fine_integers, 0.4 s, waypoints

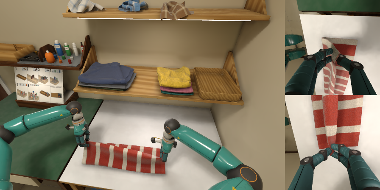R 476 -251 861, -6 9 -99, 100 0 -6, 0, tips 0 -10 145, 12 4 146, -12 3 146. L 481 187 889, -19 -10 -98, 98 0 -19, 0, tips 0 9 146, 12 -6 147, -12 -6 148. Base. Camera 38 -206 1601, 79 12 -60, 14 -99 -1
47602,-25142,86061,-21550,-21417,-339,0,0,-1018,14502,1151,364,14568,-1152,299,14583,48051,18684,88903,-21541,-21772,3208,0,0,930,14626,1152,-630,14730,-1151,-605,14763,0,0,0

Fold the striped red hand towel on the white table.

49801,-24959,83777,-21375,-21228,164,0,0,1677,12926,1151,-1654,13417,-1152,-1716,13455,50833,18867,86007,-20953,-21259,4104,0,0,-2189,12698,1152,1717,13395,-1151,1859,13318,30,-20,-2
